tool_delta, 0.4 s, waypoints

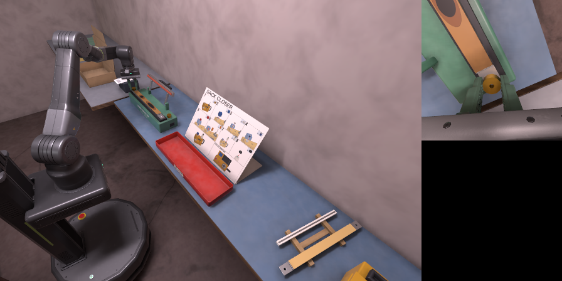R -475 673 1218, 0 100 0, -96 0 -29, 24. Base. Camera 787, 3 68 74, 100 -4 0

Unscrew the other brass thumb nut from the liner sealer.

R500500500500500486476 B500500500
